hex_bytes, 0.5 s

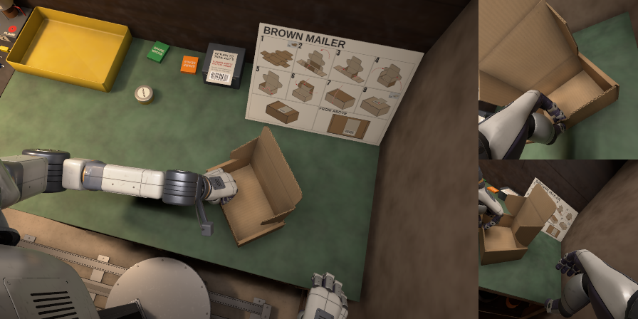R 157 786 -34, 7 98 16, 44 -18 88, 60, tips 15 9 124, 21 84 125, 4 84 125, -13 85 122, -28 87 109. L -43 923 207, -12 99 -6, -89 -14 -44, 0, tips 15 -39 124, 24 -50 125, 8 -51 124, -10 -43 55, -22 -42 51. Base. Camera 1871, 1 94 33, 100 -1 0

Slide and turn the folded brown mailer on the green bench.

8008008008008008005F8800800800800800800800800800800800800800800800800800800800800800FFC800800800800800800800800800800800800800800800800800762
